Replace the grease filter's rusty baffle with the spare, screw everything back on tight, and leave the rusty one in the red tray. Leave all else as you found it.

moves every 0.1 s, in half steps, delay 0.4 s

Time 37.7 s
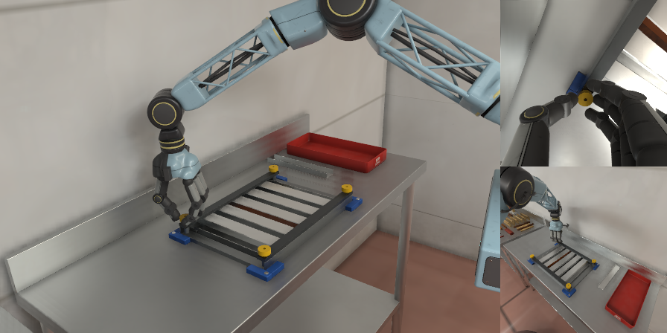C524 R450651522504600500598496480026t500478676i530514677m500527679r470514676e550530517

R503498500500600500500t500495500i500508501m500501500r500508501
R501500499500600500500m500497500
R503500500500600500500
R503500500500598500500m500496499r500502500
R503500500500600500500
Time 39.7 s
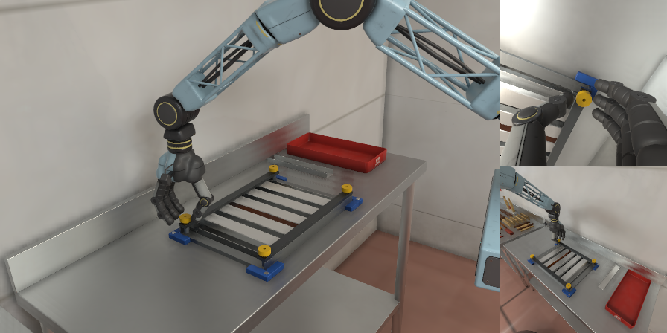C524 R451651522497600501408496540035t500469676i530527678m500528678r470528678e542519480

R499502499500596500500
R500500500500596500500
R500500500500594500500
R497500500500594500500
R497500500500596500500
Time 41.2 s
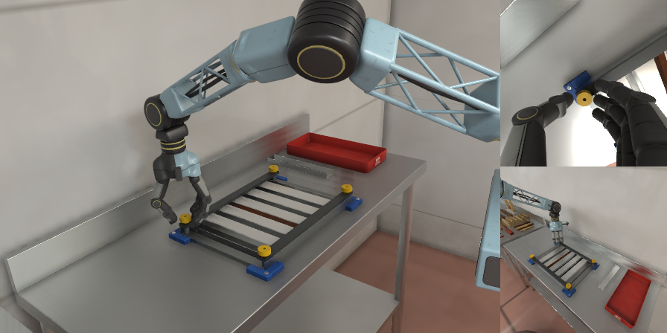C524 R450651522503600500599497515035t500469676i530527678m500528678r470528678e530535454

R500500500500530500500
R500500503500510500500
R501500501
hold
Rt500502500i500498500m500498500r500498500
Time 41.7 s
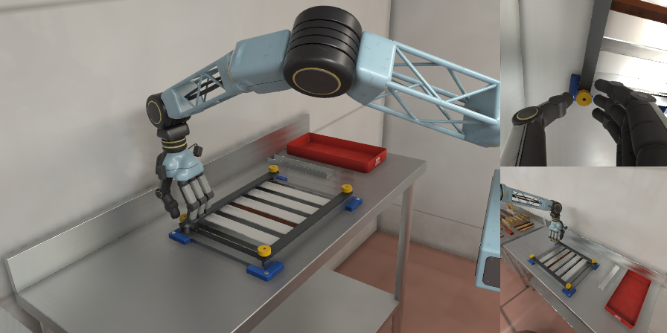C524 R450651522502600498583497445035t500469676i530527678m500528678r470528678e528541449

R500500500500498500500t500506500i500496500m500494500r500495500
R500502500t500509500m500495500r500491500
R500502500500498500500t500504500i500496500m500495500r500496500
R499504501t500504500i500496500m500501500r500496500
R499504501500498500500t500499500i500496500m500501500r500497500
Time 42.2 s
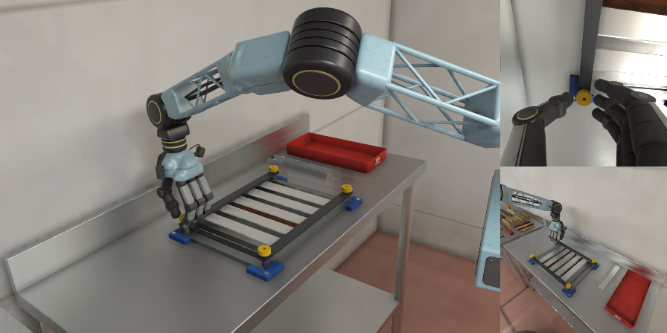C524 R450651522502600498581497441034t500470676i530527678m500527678r470528678e528541449

Rt500501499i500501500m500498499r500501500
R501500501500498500500t500506498i500499499m500494498r500499499
R501500501500490500500t500512496i500497499m500492498r500496499
R500500500500468500500t500514495i500494498m500491498r500494498
R500498500500442500500
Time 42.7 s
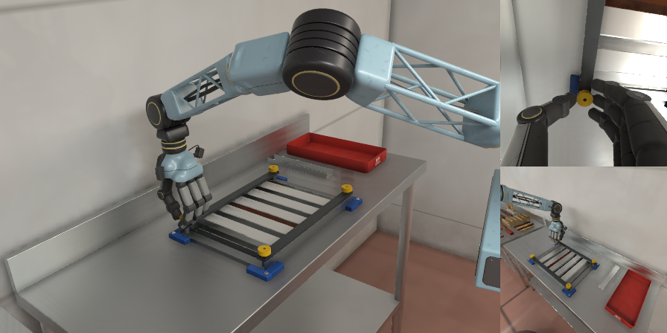C524 R450652522503600498582497442027t500475676i530521678m500526678r470520678e527541449

R500498497500420500500m500489497r500497499
R501498499500408500500i500498500
R501498499500404500500
R500498497500404500500
R500498497500404500500m500488497r500499500
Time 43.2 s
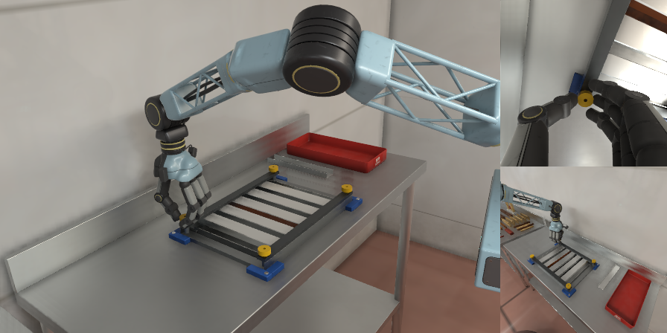C524 R450652522503600499595497468024t500478675i530516676m500526678r470516676e528540451

R501498499500404500500t500511496e512476516
R501498499499404501500m500487497
R501498499499404501500
R501498499499404501500
R501498499500404503500
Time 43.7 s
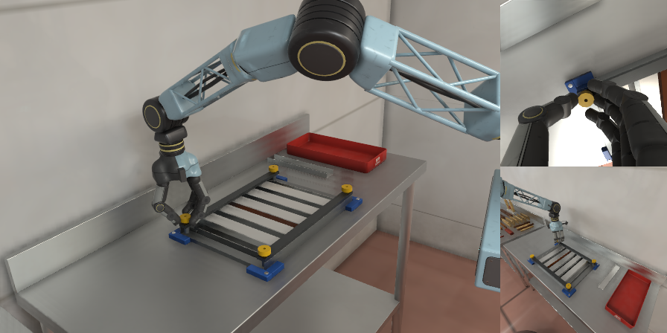C524 R450652521504600502587496550024t500479675i530515676m500526678r470514676e530534456

R501500499499404501500
R503498500499404501500
R503500500500404500500e515480532
R503498500500404500500
R501500501500404500500
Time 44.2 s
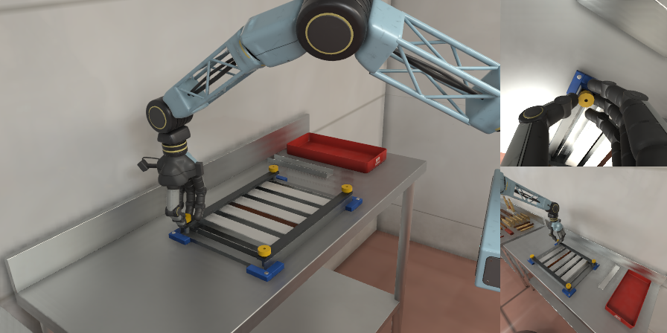C524 R451652521501600504519496598023t500480675i530515676m500527679r470514676e534527462

R501500501497404500500t500510497i500499500m500485496r500499500
R501500501497404500500
R501500501497404500500
R501500501499404501500
R500500503500404500500
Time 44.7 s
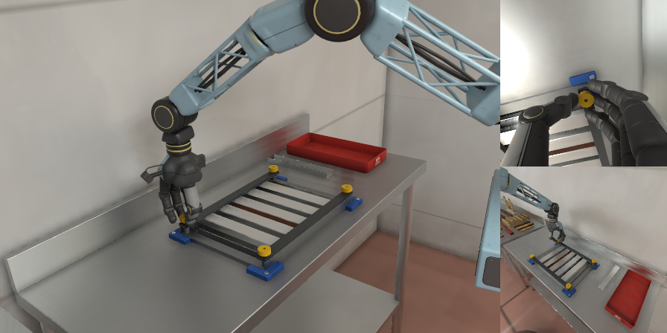C524 R452652521498600504438496578023t500480675i530515676m500526679r470514676e539521471

R500500503500402500500
R500500503499402499500e511504546
R500500503499400499500
R497500503499400499500
R497500503500400500500
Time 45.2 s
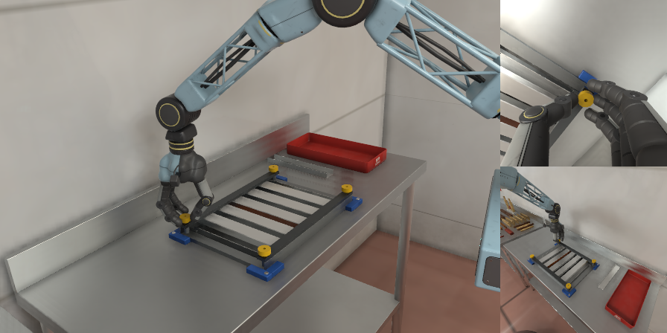C524 R452652522496600501400496504023t500479675i530514676m500526679r470513676e543518484

R497500503499400501500
R497500500500400500500
R496500501499400499500
R497500500499400499500
R497500500500402500500
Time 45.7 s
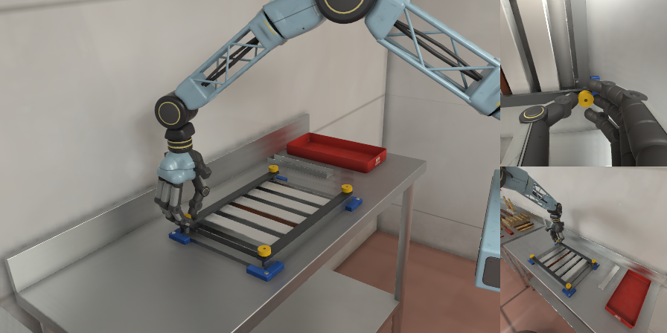C524 R451652523498600498434497425023t500479675i530514676m500526679r470513676e546520496

R497500500500402500500
R497500500500400500500t500512496i500499500m500485495r500499500
R497500500500400500500e503516527
R497500497500400500500
R497500497500400500500i500499500m500483495
